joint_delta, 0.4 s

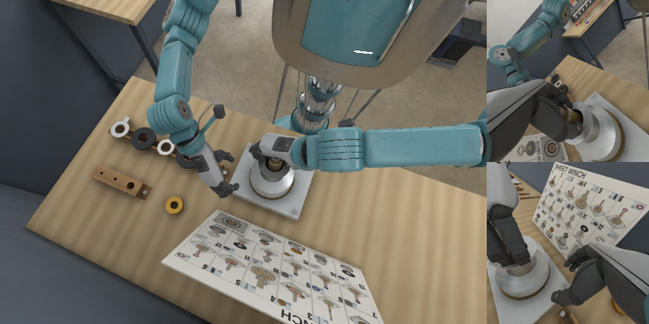R joints 37 30 -35 83 66 -72 7, 477 -147 124, -37 32 -87, 86 47 -19, 55, tips 15 12 125, 22 82 126, 5 82 126. L joints 70 15 -85 83 89 -54 -35, 419 -56 165, 0 -1 -100, 8 100 -1, 36, tips 19 -22 123, 21 -72 124, 4 -74 124. Torso joints 438. Base. Camera 643 -20 725, -32 -17 -93, -39 92 -4

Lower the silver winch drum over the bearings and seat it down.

R501500500501500499501500t500499500i500500500m500500500 L497505501506498495499513t496508501i500492501m501494501 B500500500
